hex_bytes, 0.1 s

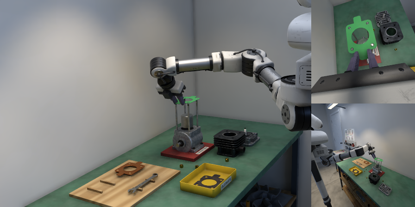R 75 429 1705, 35 76 54, 83 1 -55, 25. Base. Camera 680, -1 25 97, 100 6 0

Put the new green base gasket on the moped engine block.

7B87FF859800800800E4D800800800
